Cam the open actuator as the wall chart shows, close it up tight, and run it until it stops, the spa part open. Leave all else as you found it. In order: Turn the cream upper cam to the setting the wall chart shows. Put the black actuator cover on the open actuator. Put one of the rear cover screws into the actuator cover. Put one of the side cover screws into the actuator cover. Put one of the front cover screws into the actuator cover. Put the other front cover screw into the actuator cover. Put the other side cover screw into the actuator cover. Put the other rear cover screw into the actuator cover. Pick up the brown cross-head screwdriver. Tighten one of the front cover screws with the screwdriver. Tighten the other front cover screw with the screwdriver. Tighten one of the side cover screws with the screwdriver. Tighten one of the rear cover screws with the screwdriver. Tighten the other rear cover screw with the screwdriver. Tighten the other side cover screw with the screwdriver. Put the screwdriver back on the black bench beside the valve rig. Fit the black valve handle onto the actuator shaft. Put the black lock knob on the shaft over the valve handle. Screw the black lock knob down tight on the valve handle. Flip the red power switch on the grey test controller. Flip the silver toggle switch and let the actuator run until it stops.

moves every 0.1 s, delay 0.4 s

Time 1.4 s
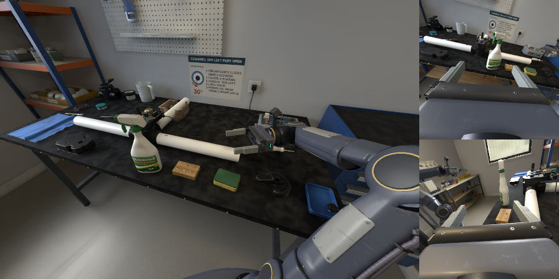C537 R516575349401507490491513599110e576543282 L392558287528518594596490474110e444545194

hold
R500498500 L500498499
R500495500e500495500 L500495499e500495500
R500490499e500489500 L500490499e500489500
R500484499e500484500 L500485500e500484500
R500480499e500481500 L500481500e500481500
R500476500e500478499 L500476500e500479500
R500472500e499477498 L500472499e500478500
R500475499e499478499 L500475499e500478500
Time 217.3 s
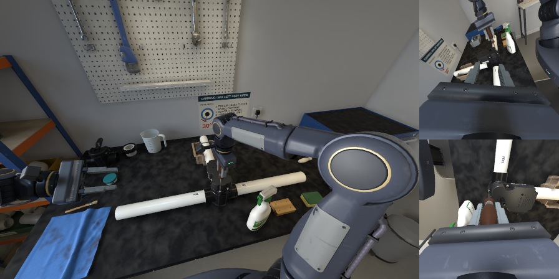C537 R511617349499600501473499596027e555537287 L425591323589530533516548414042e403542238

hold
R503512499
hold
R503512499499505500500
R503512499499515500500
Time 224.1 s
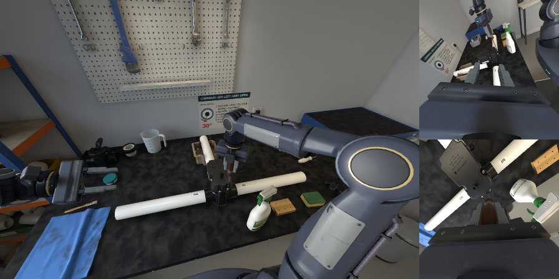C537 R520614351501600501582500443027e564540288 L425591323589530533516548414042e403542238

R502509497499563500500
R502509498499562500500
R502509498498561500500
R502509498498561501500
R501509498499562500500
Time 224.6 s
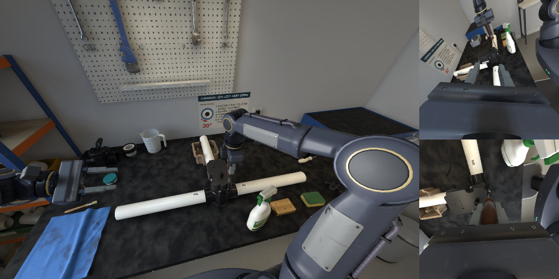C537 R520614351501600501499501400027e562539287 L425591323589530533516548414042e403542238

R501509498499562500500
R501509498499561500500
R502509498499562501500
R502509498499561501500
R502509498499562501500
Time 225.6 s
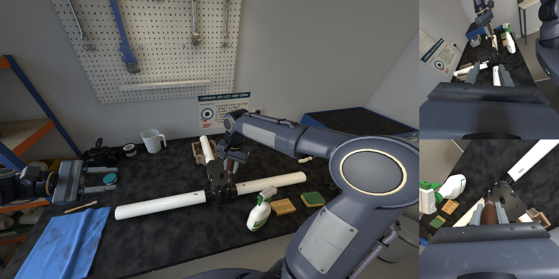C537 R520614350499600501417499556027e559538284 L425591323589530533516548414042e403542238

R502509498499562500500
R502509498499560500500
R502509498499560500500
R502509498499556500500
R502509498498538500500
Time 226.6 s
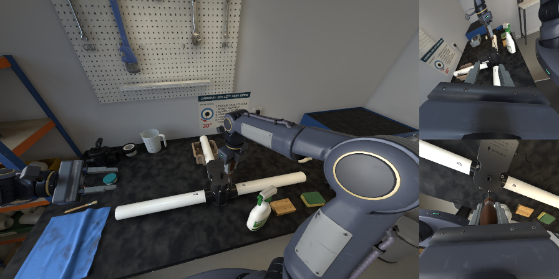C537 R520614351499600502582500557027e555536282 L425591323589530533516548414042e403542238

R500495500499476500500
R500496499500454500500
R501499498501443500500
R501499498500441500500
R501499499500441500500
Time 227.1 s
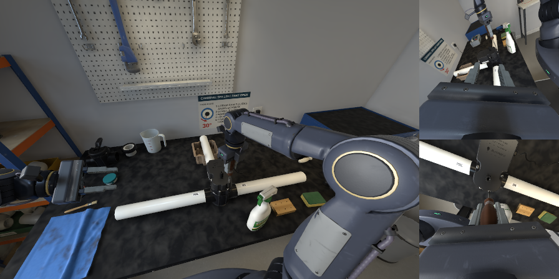C537 R520613351499600500574500567027e555536282 L425591323589530533516548414042e403542238

R501499499500441500500
R501499499500440500500
R501499498500441500500
R501500498500441500500
R501500499500440500500
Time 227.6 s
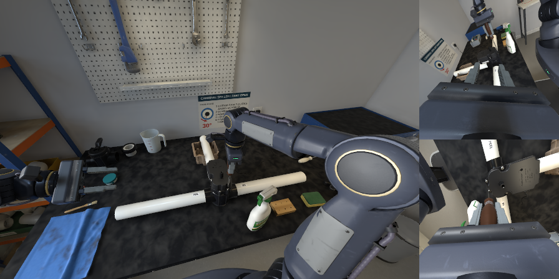C537 R520613350499600500478500598027e557537283 L425591323589530533516548414042e403542238

R501499499500441500500
R501499499500441500500
R501500499500440500500
R501500499500440500500
R501500499500440500500
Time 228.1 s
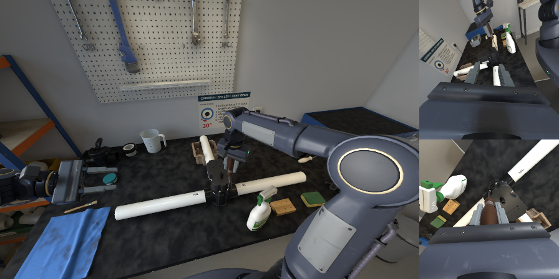C537 R520613350500600499408500538027e558538284 L425591323589530533516548414042e403542238

R501499499500439500500
R501499500500440500500
R501499500500441500500
R501499499500441500500
R501499499500440500500
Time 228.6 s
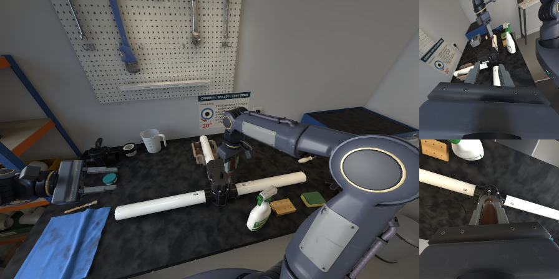C537 R520613350501600499423500436027e560538286 L425591323589530533516548414042e403542238

R501500499501440500500
R500500500501441500500
R500499499500439500500
R500499499500441500500
R500499499500441500500
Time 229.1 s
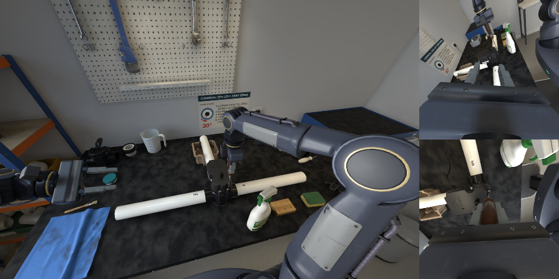C537 R520613351501600500530500405027e562539286 L425591323589530533516548414042e403542238

R501499499500440500500
R501500499500439500500
R500500499500443500500
R500499499500465500500
hold
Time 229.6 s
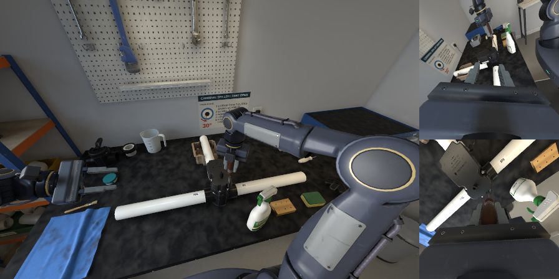C537 R520613351500600501598500481027e564540287 L425591323589530533516548414042e403542238

hold
R500500499500500501500
hold
R501499499500500500500
hold
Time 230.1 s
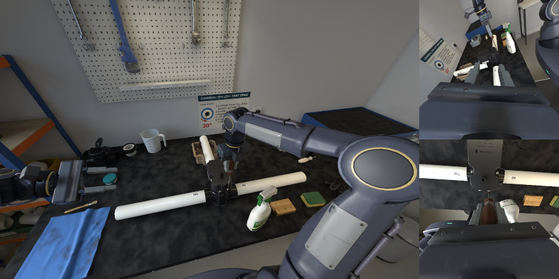C537 R520613351500600501594500534027e566541288 L425591323589530533516548414042e403542238

hold
R501504498500499500500
R501508498500503500500
R501509499500524500500
R501508499499546500500
R501509499499558500500
R501509498499560500500
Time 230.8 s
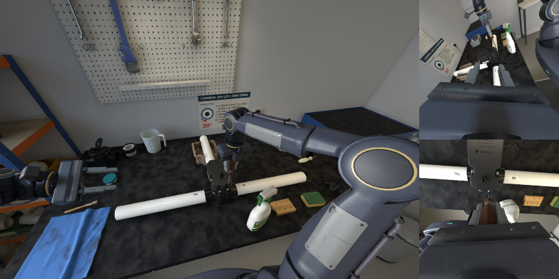C537 R520614351499600501594500535027e566541288 L425591323589530533516548414042e403542238

R502509498499562500500
R502509498499561500500
R502509497499562500500
R502509497499562500500
R502509497498562501500
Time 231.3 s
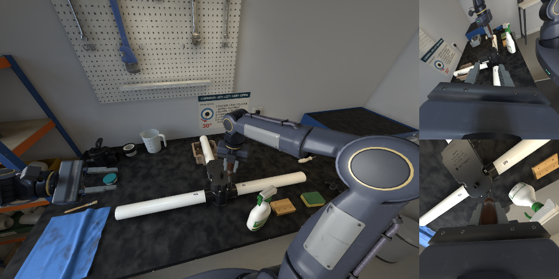C537 R520615351500600502592500462027e564540288 L425591323589530533516548414042e403542238

R502509498498561501500
R501509498498561501500
R501509498498562500500
R501509498498563500500
R501509498499561501500
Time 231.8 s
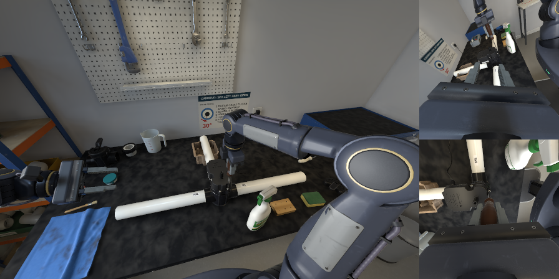C537 R520615351501600502499502400027e562539286 L425591323589530533516548414042e403542238

R501509498499561501500
R501509498499562501500
R501509498498562501500
R501509498499562501500
R501509498499561500500
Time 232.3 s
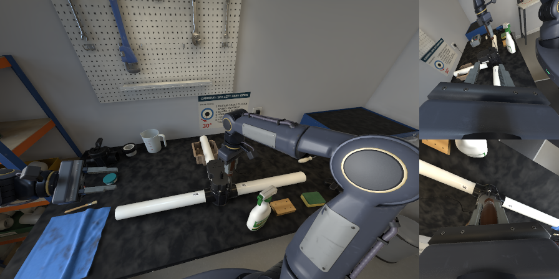C537 R520615350501600501417501444027e560538286 L425591323589530533516548414042e403542238

R501509499499562500500
R502509499498561501500
R502509499499561501500
R502509498499562500500
R501509498499562500500
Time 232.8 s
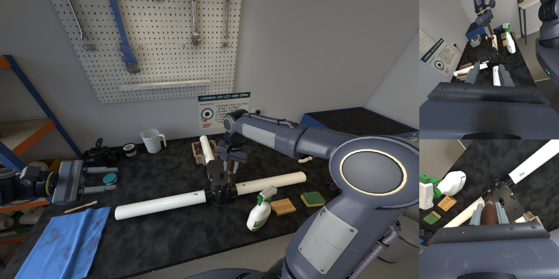C537 R520615350500600501412499548027e558537284 L425591323589530533516548414042e403542238

R502509499498562500500
R502509499498562500500
R502509498498561500500
R502509498499558500500e490498498
R502509498499537500500
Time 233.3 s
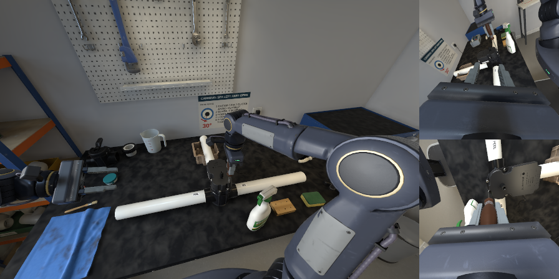C537 R520615351499600501500499600027e557537283 L425591323589530533516548414042e403542238

R502509498499517499500
hold
hold
R502502499499500500500
R501496500499496500500
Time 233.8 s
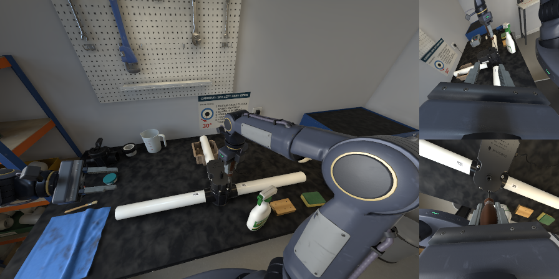C537 R520615351499600502582500558027e554536282 L425591323589530533516548414042e403542238

R501495500499476500500
R500496499500454500500
R501498498500443500500
R501499498500441500500
R500500499500440500500
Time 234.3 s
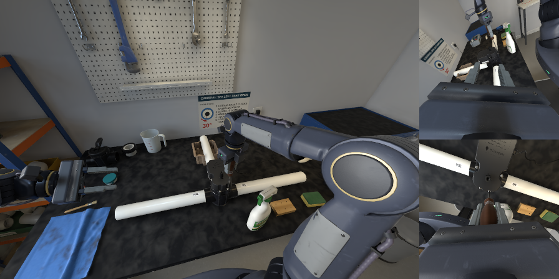C537 R520614351499600501580500560027e553536281 L425591323589530533516548414042e403542238

R500500499500440500500
R501499499500440500500
R501499499500440500500
R501499499500440500500
R501500499500441500500
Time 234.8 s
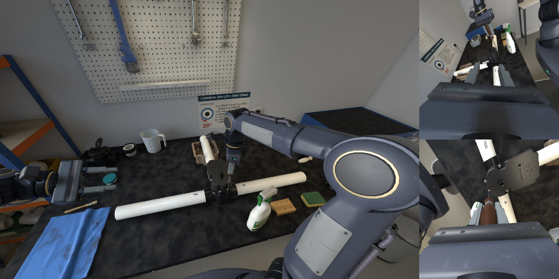C537 R520614350499600500501500600027e555536283 L425591323589530533516548414042e403542238

R502500499500440500500
R502499498500440500500
R501499499500441500500
R501499499500440500500
R501500499500441500500
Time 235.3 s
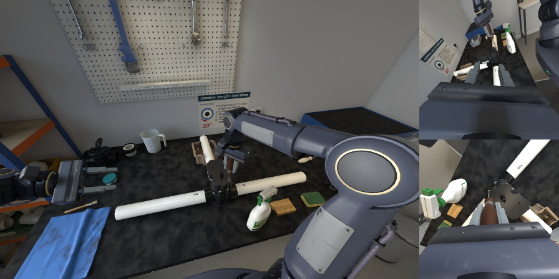C537 R520614350500600499407500537027e558537284 L425591323589530533516548414042e403542238

R501500499500441500500
R501499499500439500500
R501499500500441500500
R501499500500441500500
R501500499500441500500
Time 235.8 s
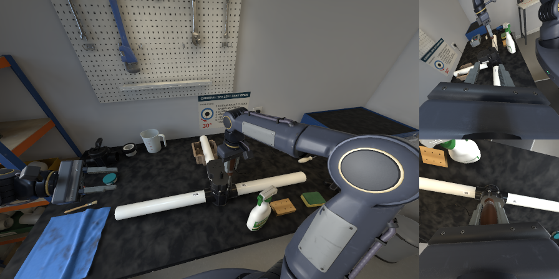C537 R520614350501600499423500436027e560538285 L425591323589530533516548414042e403542238

R500499499500439500500
R500499499500440500500
R500499499500441500500
R500500499500440500500
R500500499500440501500
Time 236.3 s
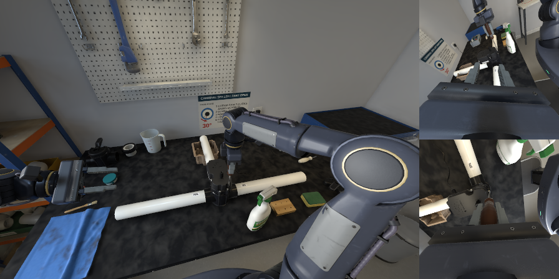C537 R520614350501600500510500400027e561539286 L425591323589530533516548414042e403542238

R501500499500441501500
R501499499500440500500
R500499499501443500500
R500499499500465500500
R500499499500486500500
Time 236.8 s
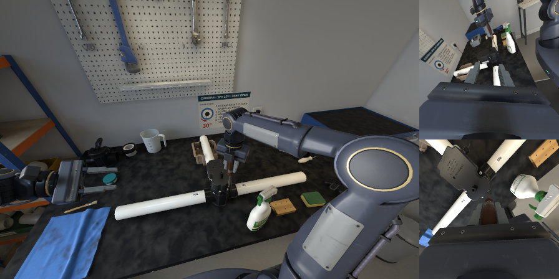C537 R520614351501600501592500461027e563540287 L425591323589530533516548414042e403542238

hold
hold
R501504499
R502508499500504501500
R502509499500524501500
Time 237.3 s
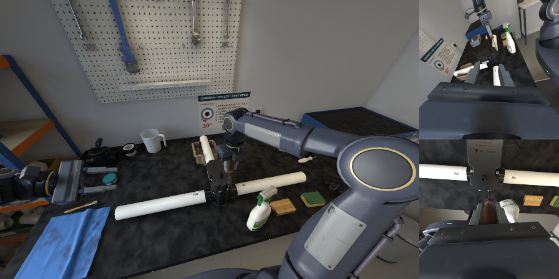C537 R520614351500600501594500535027e565540287 L425591323589530533516548414042e403542238

R502508499499546500500
R501509499499558500500
R502509498499562500500
R502509498499562500500
R502509498499563500500
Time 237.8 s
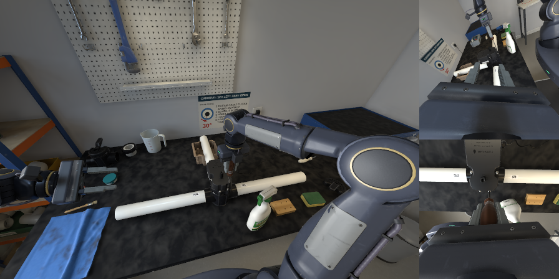C537 R520615351499600502599501515027e564540288 L425591323589530533516548414042e402542238

R502509498499562500500
R502509497499561500500
R502509498499562500500
R502509498498561500500
R502509498498562501500
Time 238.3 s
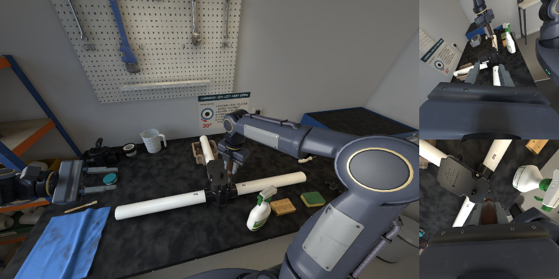C537 R520615351500600502567501426027e563539287 L425591323589530533516548414042e403542238

R502509498499562501500
R502509498499562500500
R502509498498563500500
R502509498498562500500
R502509498499561500500
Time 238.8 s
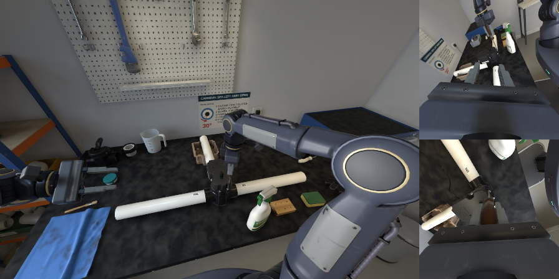C537 R520615351501600501466501406027e561538286 L425591323589530533516548414042e403542238

R502509498499562500500
R502509498498562500500
R502509499498561500500
R502509498498561500500
R502509498499562500500
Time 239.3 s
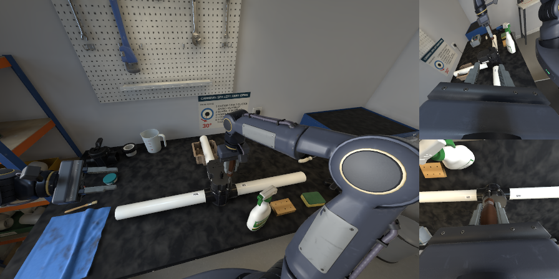C537 R520615350500600501400500497027e559537284 L425591323589530533516548414042e403542238

R502509498499562500500
R502509498498562500500
R502509499498563500500
R502509498498562500500
R502509498498563500500
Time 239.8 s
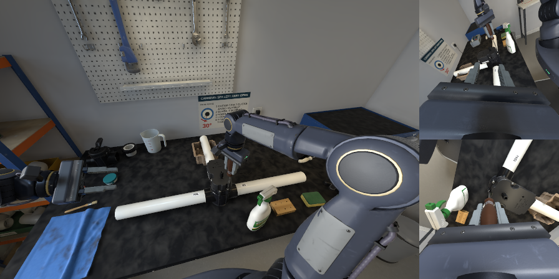C537 R520615350499600501450499586027e557537283 L425591323589530533516548414042e403542238

R502509498498563499500
R502509498498557499500e487498499
R502509498498538499500
hold
hold
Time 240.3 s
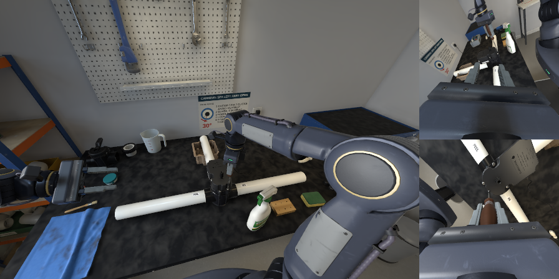C537 R520615351498600501545499589027e555536282 L425591323589530533516548414042e403542238

R503509497499502500500
hold
R502509498
R502508498
R501502499498500499500
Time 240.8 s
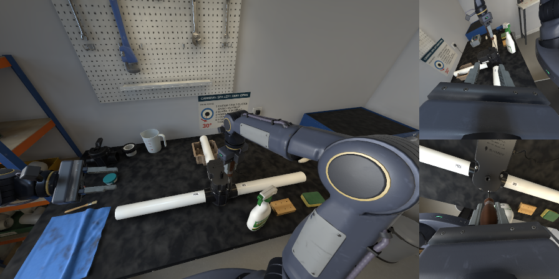C537 R520615351499600502584500554027e552536281 L425591323589530533516548414042e403542238

R501496500499495500500
R501495500499475500500
R501496499500454500500
R501498498500443500500
R501499498500440500500
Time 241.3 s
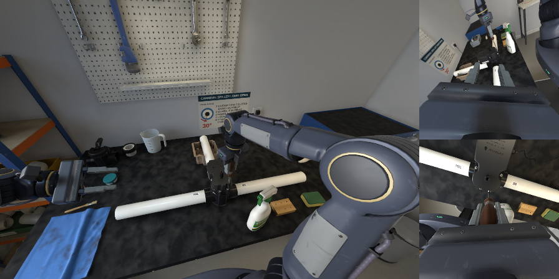C537 R520615351499600502585500553027e552535281 L425591323589530533516548414042e403542238

R501500499500440500500
R500500499500440500500
R500499499500440501500
R501499499500441501500
R502499499500439500500
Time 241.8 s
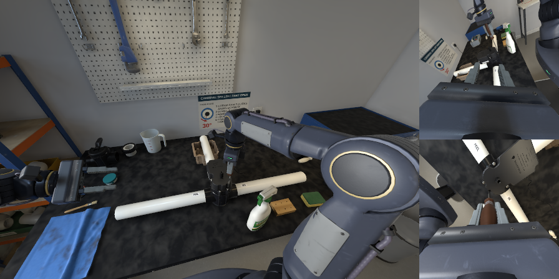C537 R520614350499600500513500599027e554536282 L425591323589530533516548414042e403542238

R501500499500440500500
R501500498500441500500
R501499498500440500500
R501499499500439500500
R501499500500439500500
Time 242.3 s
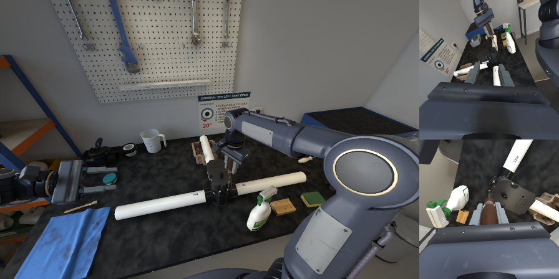C537 R520614350500600499418500557027e556537284 L425591323589530533516548414042e403542238

R501500500500441500500
R501500499501441500500
R501500499501440500500
R501499499500439500500
R501499499500441500500
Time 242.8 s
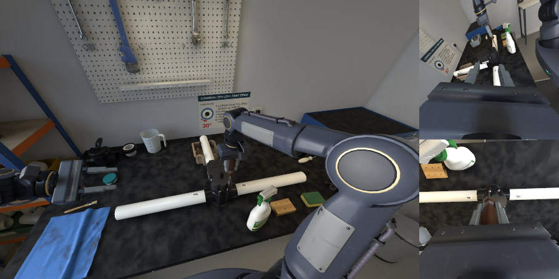C537 R520614350501600498407500464027e558538285 L425591323589530533516548414042e403542238

R501499500500441500500
R500499500500440500500
R500499499500440500500
R500500499500439500500
R501500499500440500500
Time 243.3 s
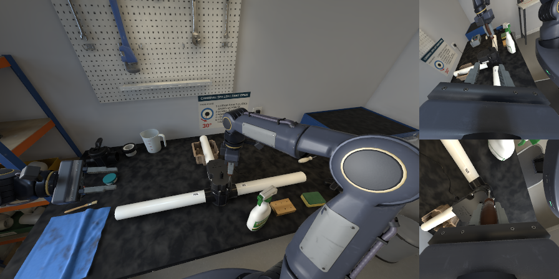C537 R520614350501600500488500401027e560538285 L425591323589530533516548414042e403542238

R500499499500439500500
R500499499500439500500
R500499499500439501500
R500500499500444501500
R500499499500464500500
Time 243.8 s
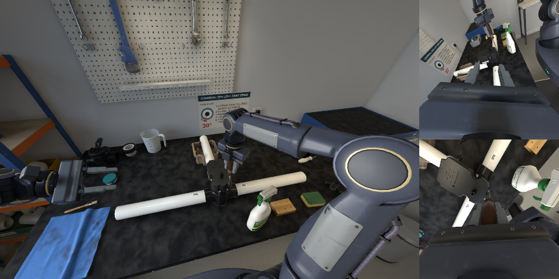C537 R520614351501600501582500442027e562539286 L425591323589530533516548414042e403542238

R501499499500487500500
hold
hold
R501504498
R500508498500504499500
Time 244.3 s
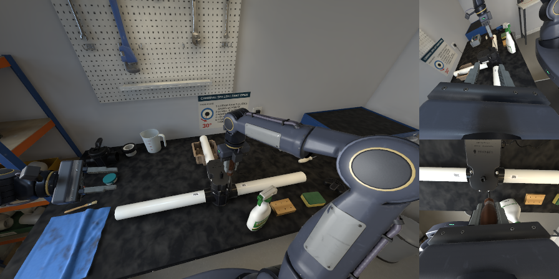C537 R520614351499600501594500533027e564540287 L425591323589530533516548414042e403542238

R500508499500524499500
R501508499499546500500
R502509499499559500500
R502509498499562500500
R502509498499561500500
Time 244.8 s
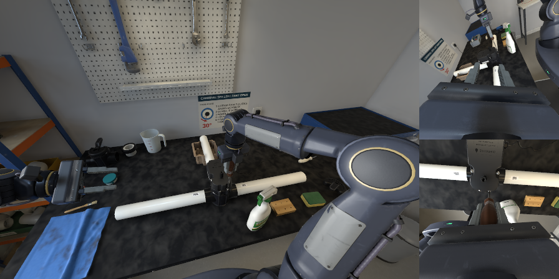C537 R520615351499600501594500534027e564540287 L425591323589530533516548414042e403542238

R502509498499561500500
R502509497499562500500
R502509497499562500500
R502509497498561500500
R502509498498563500500
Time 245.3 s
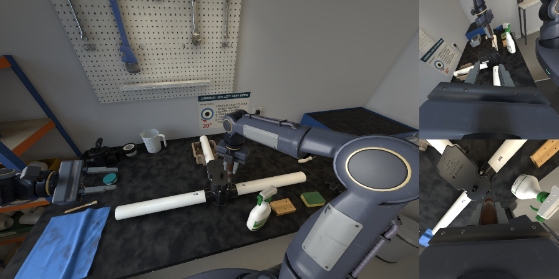C537 R520615351500600502582501443027e563539287 L425591323589530533516548414042e403542238

R502509498498561500500
R502509497498562500500
R501509497498563500500
R501509498498563500500
R501509498498562501500
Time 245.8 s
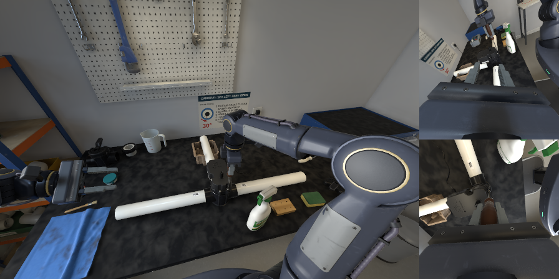C537 R520615351501600501488501401027e561538286 L425591323589530533516548414042e403542238

R502509498499562501500
R501509498499561500500
R501509498498561500500
R501509498499562500500
R501509498499563501500
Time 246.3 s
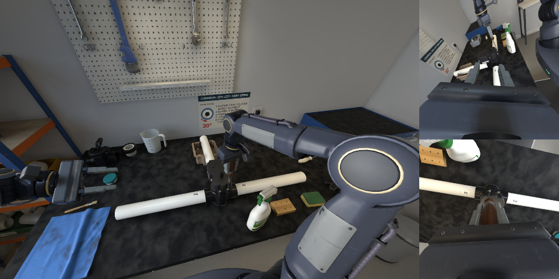C537 R520615351500600500403500476027e558537285 L425591323589530533516548414042e403542238

R502509498499562501500
R502509499499563501500e491498499
R501509499498563500500
R501509499498561500500
R501509498499562500500
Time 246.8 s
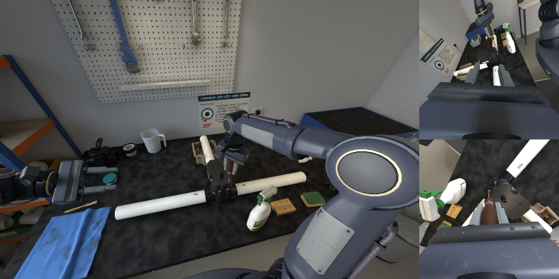C537 R520615350500600501425499566027e557537284 L425591323589530533516548414042e403542238

R502509498499563500500
R502509498499561500500
R502509498498557500500
R502509498498538499500
R502509498499517499500
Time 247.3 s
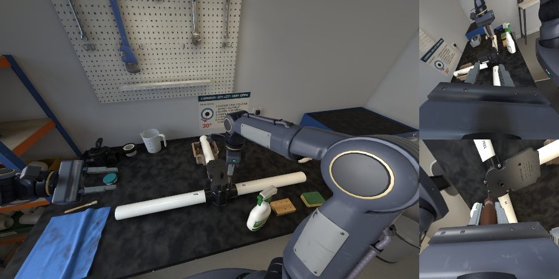C537 R520616351499600501525499597027e554536282 L425591323589530533516548414042e403542238

hold
hold
R502502499
R501496500499496500500
R501495500499475500500
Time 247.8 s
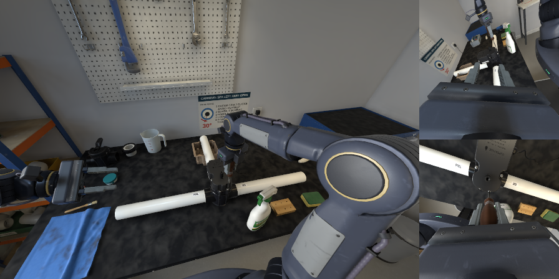C537 R520616351499600502585499553027e552535281 L425591323589530533516548414042e403542238

R500496499500453500500
R500498498500443500500
R501499498500441500500
R501499499500440500500
R501500499500440500500
